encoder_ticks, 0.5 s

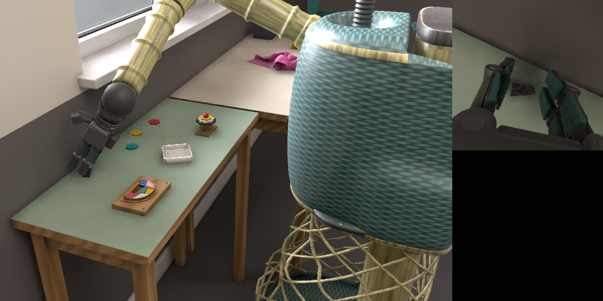R joints 116 0 59 102 74 57 100, 718 241 41, 54 9 -84, 16 -99 0, 49. Torso joints 523. Camera -25 1136 680, 30 -82 -48, -94 -35 2
3367,2048,2725,3208,2890,2700,3190,49,523

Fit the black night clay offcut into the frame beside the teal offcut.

3361,2047,2720,3208,2880,2696,3194,49,523
